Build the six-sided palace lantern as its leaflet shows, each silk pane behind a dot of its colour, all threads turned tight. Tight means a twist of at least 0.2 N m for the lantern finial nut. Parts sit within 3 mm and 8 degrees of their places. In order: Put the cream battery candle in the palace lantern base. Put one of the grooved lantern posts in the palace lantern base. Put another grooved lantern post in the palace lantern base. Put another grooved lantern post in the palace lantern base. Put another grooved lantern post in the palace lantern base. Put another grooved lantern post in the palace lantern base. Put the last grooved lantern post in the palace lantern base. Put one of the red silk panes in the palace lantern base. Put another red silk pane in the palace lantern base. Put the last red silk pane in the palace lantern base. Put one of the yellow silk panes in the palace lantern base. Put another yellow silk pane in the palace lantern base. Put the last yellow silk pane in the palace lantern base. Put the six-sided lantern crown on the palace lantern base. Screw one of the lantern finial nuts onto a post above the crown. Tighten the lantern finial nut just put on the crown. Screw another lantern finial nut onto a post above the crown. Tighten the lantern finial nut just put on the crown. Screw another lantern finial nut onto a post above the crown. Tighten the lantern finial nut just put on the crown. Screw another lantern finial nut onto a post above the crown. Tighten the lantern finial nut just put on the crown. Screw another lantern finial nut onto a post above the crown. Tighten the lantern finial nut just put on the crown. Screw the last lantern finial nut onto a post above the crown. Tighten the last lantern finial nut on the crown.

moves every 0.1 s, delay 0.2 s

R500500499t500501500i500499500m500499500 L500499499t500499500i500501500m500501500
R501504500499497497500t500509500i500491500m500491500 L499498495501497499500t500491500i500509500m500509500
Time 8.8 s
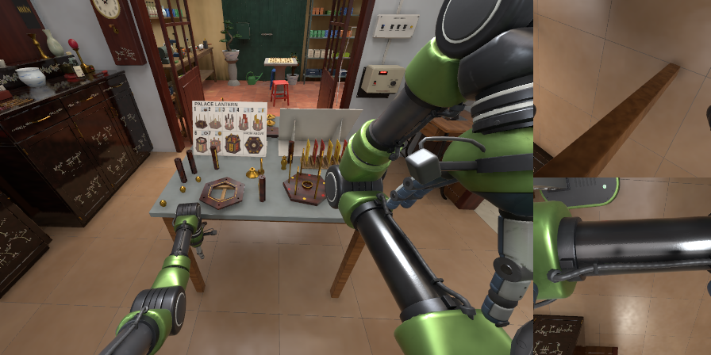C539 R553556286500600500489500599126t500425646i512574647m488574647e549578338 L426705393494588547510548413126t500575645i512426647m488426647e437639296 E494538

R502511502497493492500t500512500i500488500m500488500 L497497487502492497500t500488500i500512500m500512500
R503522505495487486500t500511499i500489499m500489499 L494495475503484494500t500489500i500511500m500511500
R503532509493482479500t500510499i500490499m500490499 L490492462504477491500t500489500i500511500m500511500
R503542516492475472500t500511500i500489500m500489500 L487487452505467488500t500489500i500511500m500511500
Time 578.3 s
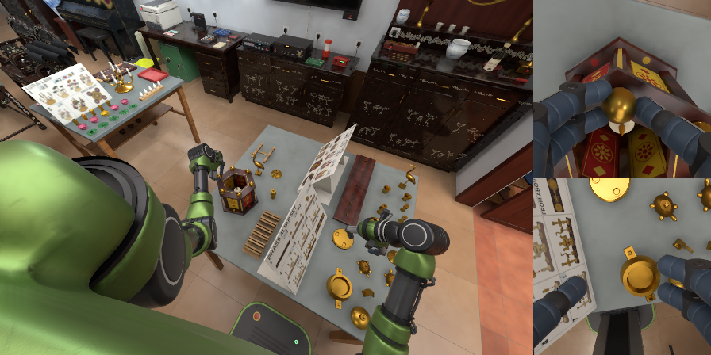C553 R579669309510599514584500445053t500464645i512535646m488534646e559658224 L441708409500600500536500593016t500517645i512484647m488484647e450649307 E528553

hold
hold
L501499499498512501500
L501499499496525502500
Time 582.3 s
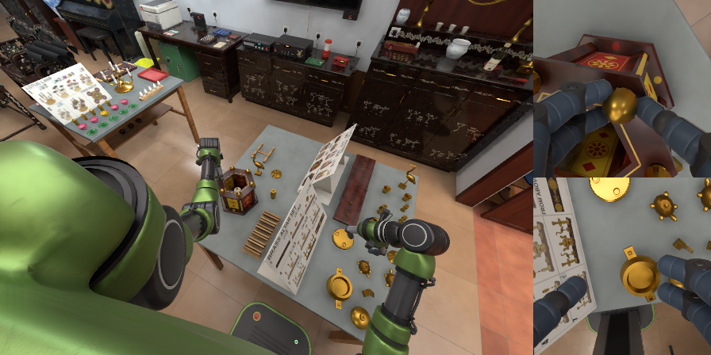C553 R579669309510599514584500445053t500464645i512535646m488534646e559658223 L441710409507598481468520593018t500519646i512484647m488484647e452643317 E528553

L498498497499442500500t500504500i500495500m500496500
L498499497499432500500t500504500i500495500m500495500
L498499497500429501500
L499499497500428501500t500501500
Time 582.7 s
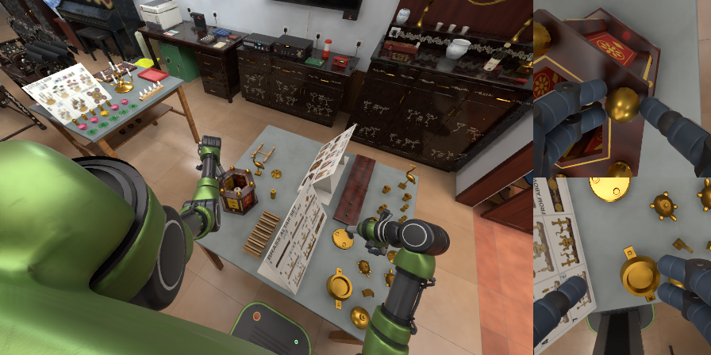C553 R579669309510599514584500445053t500464645i512535646m488534646e559658224 L440710409519598488419522555028t500523646i512479647m488479647e452642320 E528553

L500498497499428501500
L501498496499428500500
L501498496499428500500
L502499497499428500500
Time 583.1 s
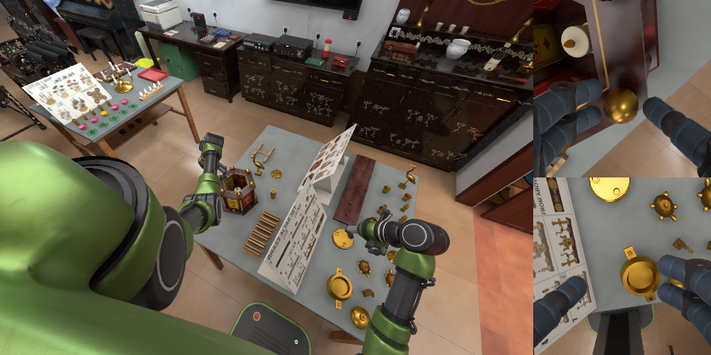C553 R579669309510599514584500445053t500464645i512535646m488534646e559658224 L440710408521598504404522483031t500525646i512477647m488477647e452640323 E528553

L502499497499428500500
L502498497499428499500
L502499497499428499500
L502498498499428499500
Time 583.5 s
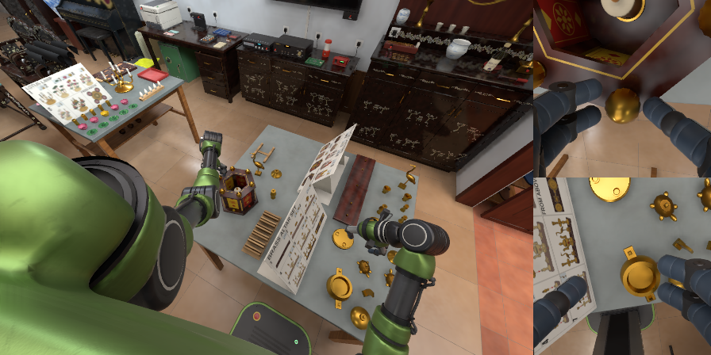C553 R579669309510599514584500445053t500464645i512535646m488534646e559658224 L441710408509598520460522411031t500525646i512477647m488477647e451636327 E528553

L503498499499428499500
L502498499499428499500
L502499500499428499500
L501499500499428499500
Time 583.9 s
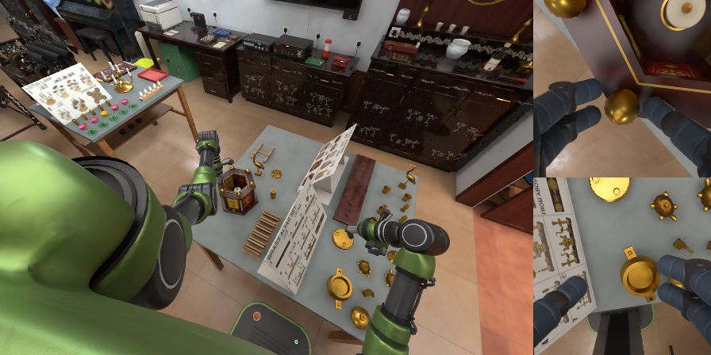C553 R579669309510599514584500445053t500464645i512535646m488534646e559658224 L441709408491598520543522412031t500525646i512477647m488477647e449635328 E528553

L501499500499428499500
L501498500500428499500
L501498500500428499500
L501499500500428499500
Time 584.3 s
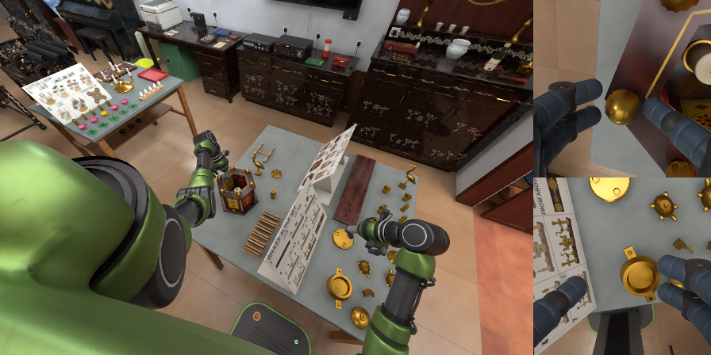C553 R579669309510599514584500445053t500464645i512535646m488534646e559658224 L441710409480598507592521466031t500525646i512477647m488477647e448636326 E528553

L500499501500428499500
L499499500500428500500
L498498500500428500500
L498499499500429500500
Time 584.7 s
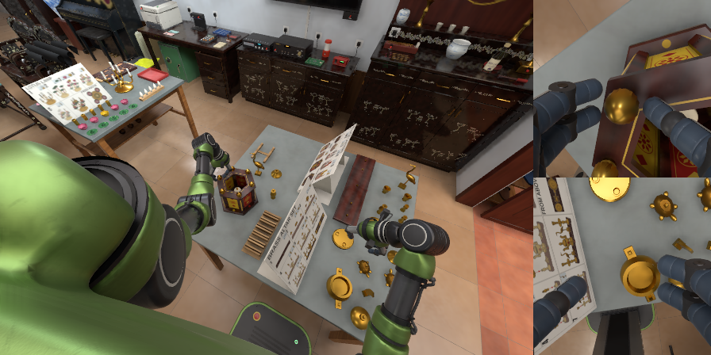C553 R579669309510599514584500445053t500464645i512535646m488534646e559658224 L441710409484598487579521557031t500525646i512477647m488477647e449641321 E528553

L499499500501433500500
L500499500501453500500
L501498500501475500500
hold
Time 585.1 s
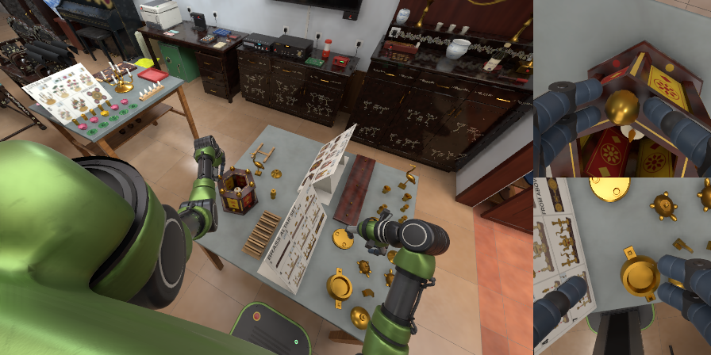C553 R579669309510599514584500445053t500464645i512535646m488534646e559658224 L440710409496598479521521595031t500525646i512477647m488477647e450642318 E528553

hold
hold
L500499498500502501500t500495500i500505500m500505500
L500499498500505501500t500494500m500506500
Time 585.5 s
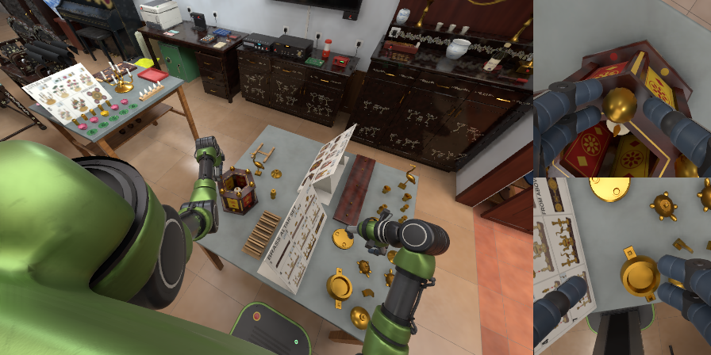C553 R579669309510599514584500445053t500464645i512535646m488534646e559658224 L440709409499598479509521597031t500525646i512477647m488477647e450643318 E528553

L501499498500510501500t500494500i500505500m500506500
L501499499500515501500t500494500i500506500m500506500
L501499499500526501500t500499500i500505500m500502500
L502499498500537500500i500506500m500501499
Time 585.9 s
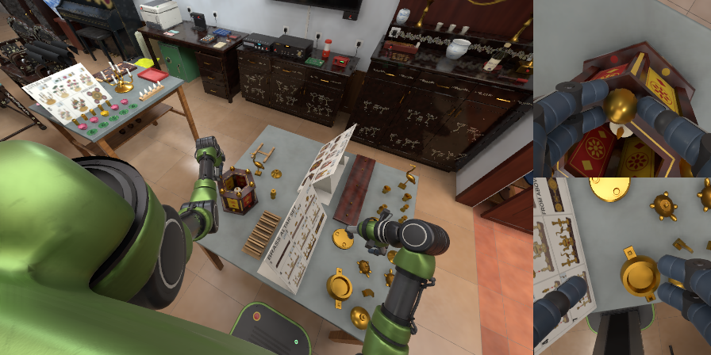C553 R579669309510599514584500445053t500464645i512535646m488534646e559658224 L440710409496598480518521596020t500519646i512483647m488482647e451643318 E528553

L502499497500551500500t500494498i500503499m500505498
L502499497500561500500t500488496i500506497m500509497
L503499497500567500500t500486495i500506497m500509497
L502499497500569500500t500486495i500506497m500510497
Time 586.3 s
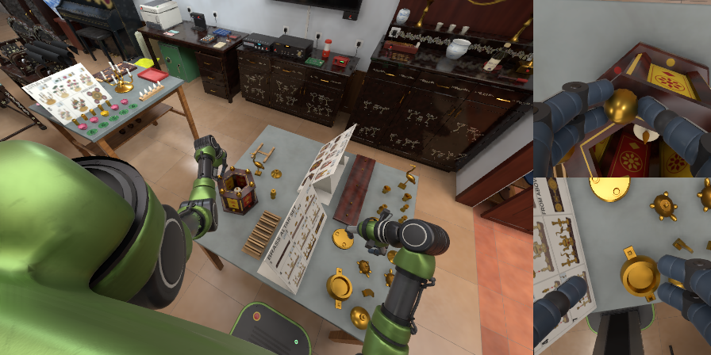C553 R579669309510599514584500445053t500464645i512535646m488534646e559658224 L441710409487598483558522579018t500519646i512485647m488483647e450642319 E528553

L502498496500570499500t500485494i500507497m500511496
L501498495499570500500t500484494i500509497m500512496
L500498495499570500500
L499498495499570500500t500485494
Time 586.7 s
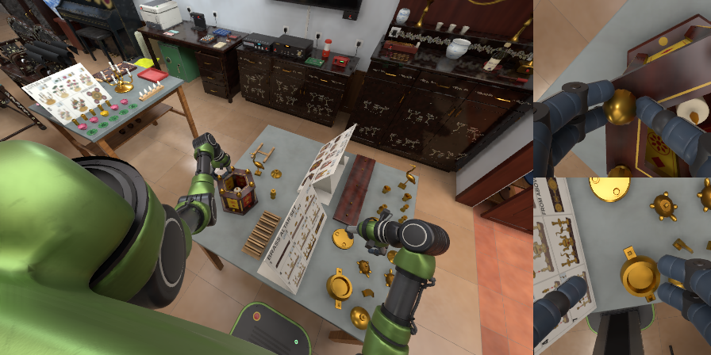C553 R579669309510599514584500445053t500464645i512535646m488534646e559658223 L441710409478598501598522500016t500517645i512486646m488483647e448639323 E528553

L499498495499570500500
L498498496499570501500
L497498496499570501500
L497498497499569501500
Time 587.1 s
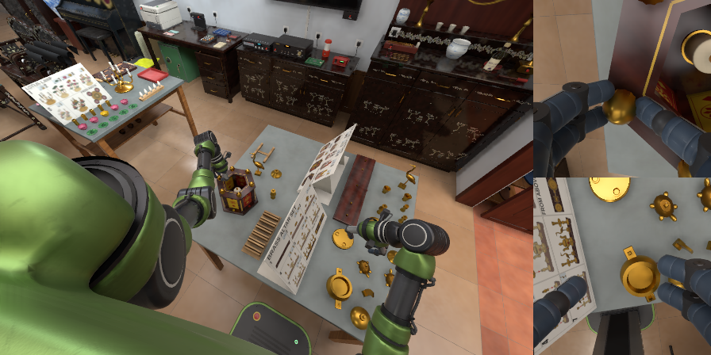C553 R579669309510599514584500445053t500464645i512535646m488534646e559658223 L441710408485598515572522434016t500517645i512486646m488483647e448636326 E528553

L497498497499569501500
L496498498500570502500
L496498498500570502500
L497498499500570502500
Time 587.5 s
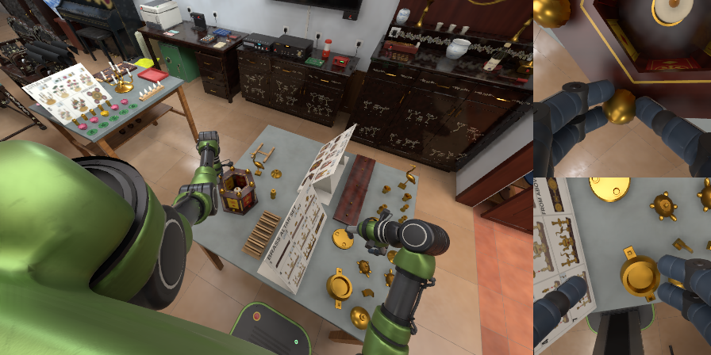C553 R579669309510599514584500445053t500464645i512535646m488534646e559658224 L441710408503598521489522403016t500517645i512486647m488483647e450635328 E528553

L497498500500570501500
L497498500500570501500
L498498500500570501500
L499498501500570501500
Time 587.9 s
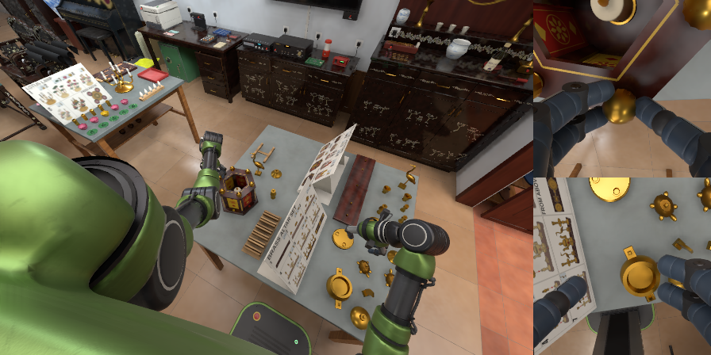C553 R579669309510599514584500445053t500464645i512535646m488534646e559658224 L440710408516598514426522436016t500517645i512486647m488483647e452637326 E528553

L499498501501570501500
L500499501501570501500i500509496m500513495
L501499500501570501500
L501498500501569501500
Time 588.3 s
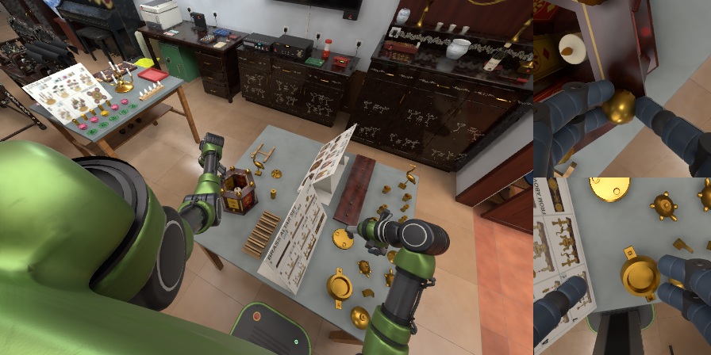C553 R579669309510599514584500445053t500464645i512535646m488534646e559658224 L440710408521598497403521513016t500517645i512485647m488483647e453640322 E528553

L502498500501569501500
L502498499501566500500
L502498499501546500500
L501498498500524500500
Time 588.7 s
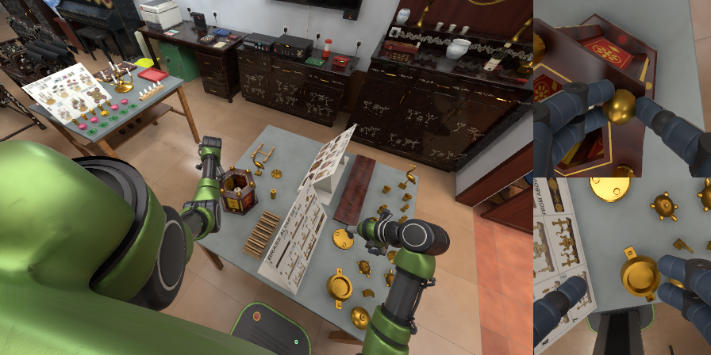C553 R579669309510599514584500445053t500464645i512535646m488534646e559658223 L440710409509598482453520586016t500517645i512486646m488483647e452643317 E528553

hold
Lt500490497i500506498m500510497
L500498497500500499500t500489496i500507497m500511496
Lt500487495i500508497m500512496
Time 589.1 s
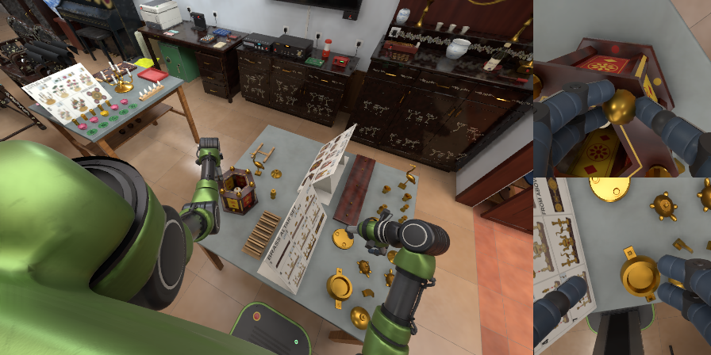C553 R579669309510599514584500445053t500464645i512535646m488534646e559658223 L440710409505598480472520594016t500517645i512486646m488483647e452643317 E528553

hold
Lt500489497i500506498m500510497
L501498498500498500500t500496499i500502499m500503499
L501498498499494499500t500501500i500499500m500499500
L501498498499485499500t500502500i500498500m500498500
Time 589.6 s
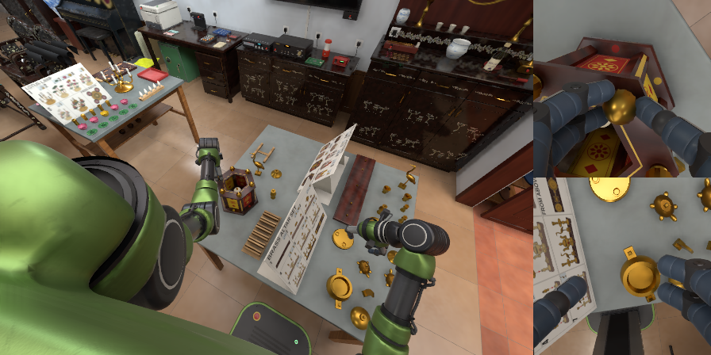C553 R579669309510599514584500445053t500464645i512535646m488534646e559658223 L440710409506598481472520594016t500518646i512486646m488483647e451643317 E528553

L500498498500473499500t500503500i500497500m500497500
L500498498500456500500t500504500i500496500m500496500
L500499498500442500500t500505499i500493500m500495499
L499499497499432500500
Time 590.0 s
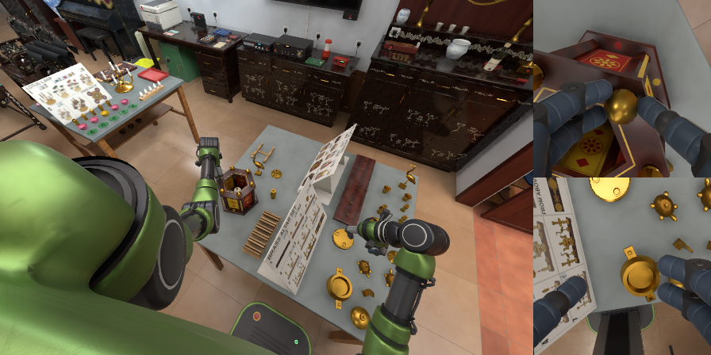C553 R579669309510599514584500445053t500464645i512535646m488534646e559658224 L440710409511598482453521586022t500521646i512483646m488480647e452643318 E528553

L499499497499429501500t500501500
L499498496499428501500
L500498497500428501500m500501500
L500499496500428501500m500501500
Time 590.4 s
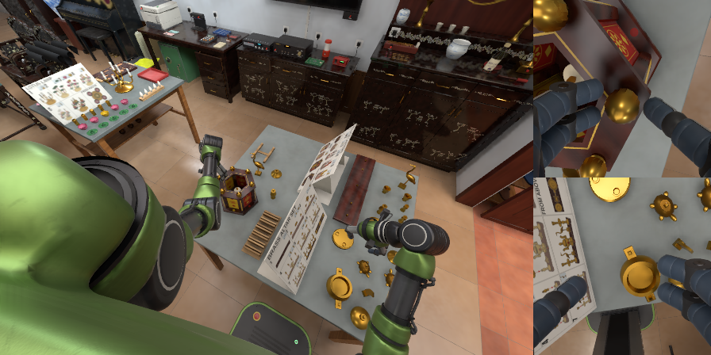C553 R579669309510599514584500445053t500464645i512535646m488534646e559658224 L440710408521598494406522526031t500525645i512477646m488476646e452640322 E528553

L501499497499428500500
L502498497499428500500
L502498497499428500500
L502498497499428500500
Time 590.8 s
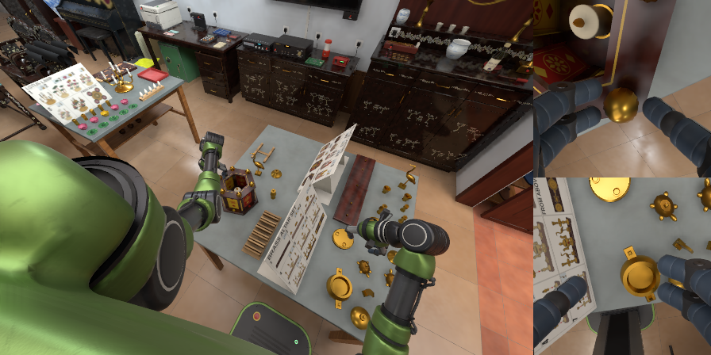C553 R579669309510599514584500445053t500464645i512535646m488534646e559658224 L440710408519598511414522453031t500524646i512477646m488477646e452638325 E528553

L502499497499428500500
L502498498499428500500
L502499498499428499500
L502499499500428499500
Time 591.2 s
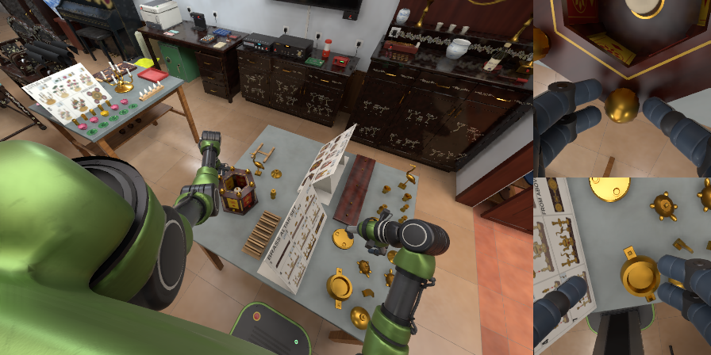C553 R579669309510599514584500445053t500464645i512535646m488534646e559658223 L441710408502598521491521403031t500524646i512477646m488477646e450635328 E528553

L502499500500428499500
L502498500500428500500
L501498500500428499500
L501498500500428499500
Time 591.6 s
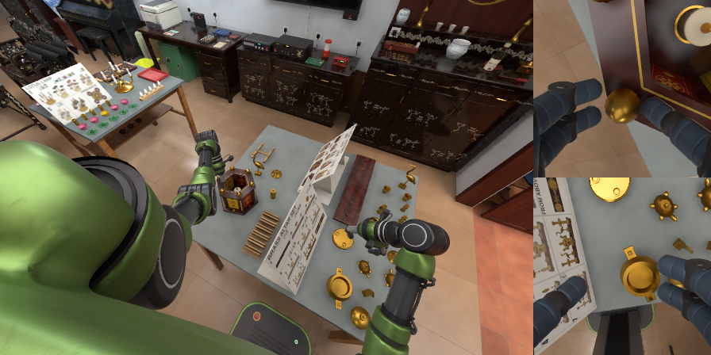C553 R579669309510599514584500445053t500464645i512535646m488534646e559658224 L441710408485598515569521430031t500524646i512477646m488477646e449636327 E528553

L500499500500428499500
L500499500500428499500
L500499501500428500500
L499499500500428500500
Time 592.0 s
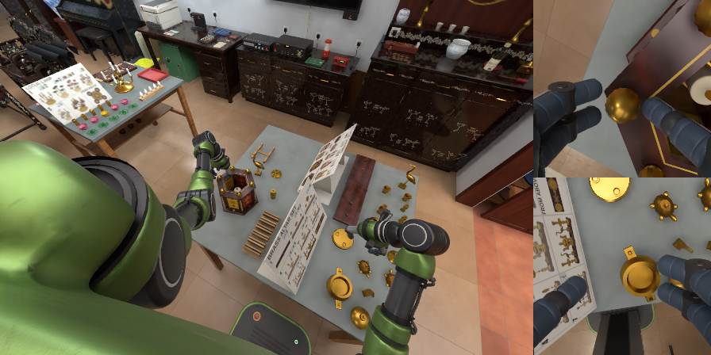C553 R579669309510599514584500445053t500464645i512535646m488534646e559658224 L441710409479598500598521497030t500524646i512477646m488477646e448638324 E528553

L499498500501428500500
L499499499501428500500
L499499500501433500500
L500499500501453500500
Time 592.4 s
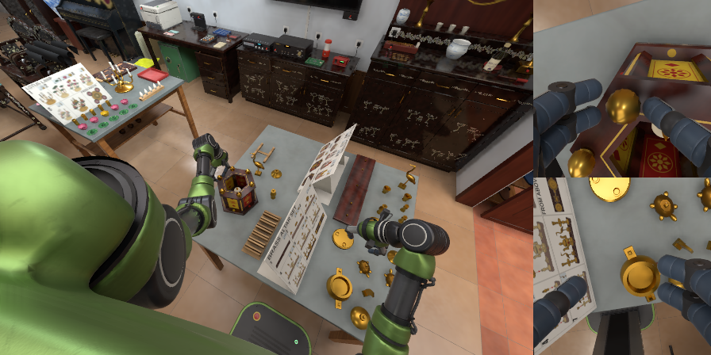C553 R579669309510599514584500445053t500464645i512535646m488534646e559658224 L440710409488598482557522580030t500524646i512477646m488477646e450642319 E528553

L500498500501476500500
hold
hold
L501499498
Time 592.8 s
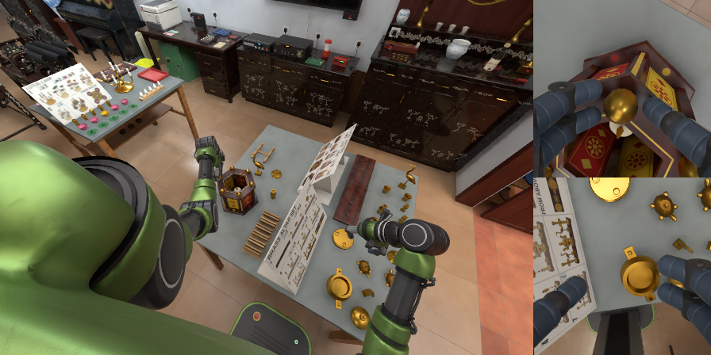C553 R579669309510599514584500445053t500464645i512535646m488534646e559658224 L440709409499598479509521597030t500524646i512477646m488477646e450643318 E528553

Lt500495500i500504500m500504500
L501499498500502501500t500494500i500505500
L501499499501504501500t500494500m500505500
L501499499501509501500t500494500i500505500m500505500
L501499499500515500500t500500499i500505500m500505500
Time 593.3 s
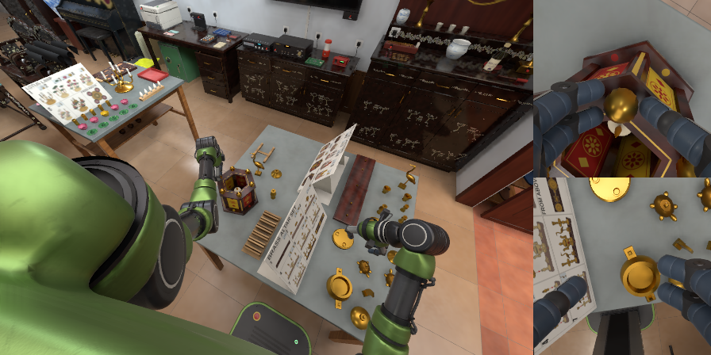C553 R579669309510599514584500445053t500464645i512535646m488534646e559658224 L440710409498598479510521597023t500520646i512480647m488480646e451643318 E528553

L502499498500526500500i500505500m500499500
L502499498500537500500t500494498i500502499m500502499
L502499498500551500500t500488497i500504498m500506498
L502499497500561500500t500485495i500507497m500510497
